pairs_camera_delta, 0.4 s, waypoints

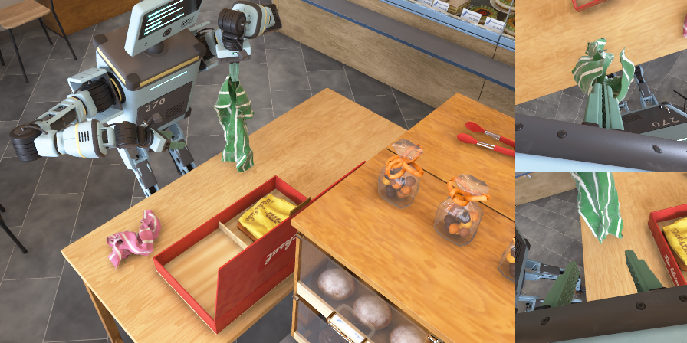R -288 -109 1748, 61 2 80, 68 51 -53, 65. L -79 -327 1738, 1 72 69, -98 14 -13, 2. Base. Camera 1433, -2 -72 -69

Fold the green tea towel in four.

R: position x=+0 y=+0 z=+0 | L: position x=+0 y=+0 z=+0 grip=-1 | base forward=+0 left=+0 turn_left=+0.0
